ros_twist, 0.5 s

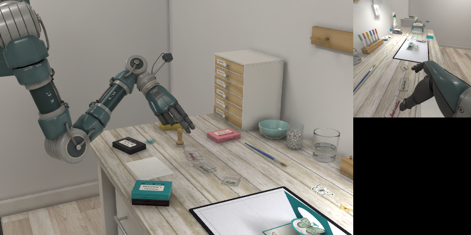R 508 -177 144, 54 -11 -84, -13 -99 5, 96, tips 15 -10 124, 24 104 125, 6 103 125, -10 40 66, -21 39 59. Camera -19 -1317 605, 38 86 -33, 91 -41 -1

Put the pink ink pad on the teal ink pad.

twist: {linear: {x: 0.186, y: 0.138, z: -0.025}, angular: {x: -0.01, y: 0.02, z: 0.20}}
gripper: {position: 0.096}
thumb: {thumb_x: 0.000, thumb_y: 0.000, thumb_z: 0.000}
index: {index_x: 0.000, index_y: 0.000, index_z: 0.000}
middle: {middle_x: 0.000, middle_y: 0.000, middle_z: 0.000}
ring: {ring_x: 0.000, ring_y: 0.000, ring_z: 0.000}
little: {little_x: 0.000, little_y: 0.000, little_z: 0.000}
